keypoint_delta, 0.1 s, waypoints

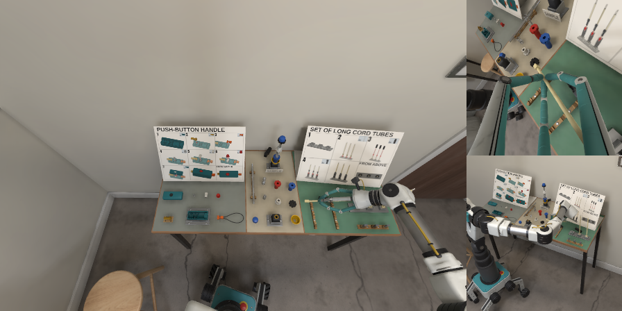R 395 933 344, -67 72 21, 75 64 18, 5, tips 0 -9 199, 8 4 199, -7 4 199. Base. Camera 1012, -1 84 54, 100 1 0

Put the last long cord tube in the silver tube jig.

R500498501503503500496497498t500501500i494499498m506498498 B500500500
